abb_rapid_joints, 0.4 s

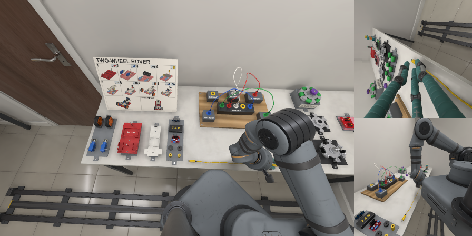R joints 44 -116 60 126 -82 56 21, 418 -7 35, 54 -55 -63, -84 -39 -38, 21. Torso joints 767. Base. Camera -17 215 781, 31 34 -89, 74 -68 0
MoveAbsJ [44.0,-116.4,60.1,125.6,-81.8,56.3,21.2], vmax, fine, tool0;
g_MoveTo 20.5;
Set_torso [766.8];
Set_base [0.0,0.0,0.0];

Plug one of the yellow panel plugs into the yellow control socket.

MoveAbsJ [45.1,-116.8,63.0,123.7,-83.1,55.4,22.8], vmax, fine, tool0;
Set_base [-0.1,0.1,0.0];
